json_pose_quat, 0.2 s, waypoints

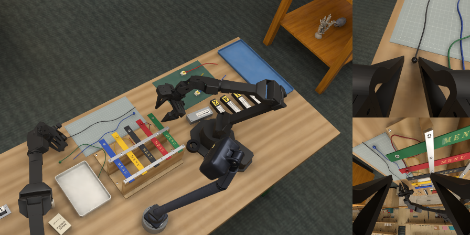R 254 -289 988, 28 49 -82, -88 48 -1, 66. L 522 -1 822, 3 -60 -80, -100 0 -3, 25. Camera -257 546 2343, 27 -52 -81, -76 -63 15
{"right": {"position": [0.254, -0.289, 0.988], "rotation": [0.257, -0.490, 0.820, 0.147], "gripper": 0.066}, "left": {"position": [0.522, -0.001, 0.822], "rotation": [0.212, 0.669, -0.673, 0.233], "gripper": 0.025}}

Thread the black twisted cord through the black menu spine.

{"right": {"position": [0.255, -0.289, 0.988], "rotation": [0.262, -0.490, 0.819, 0.145]}, "left": {"position": [0.527, -0.001, 0.812], "rotation": [0.212, 0.664, -0.678, 0.232], "gripper": 0.021}}
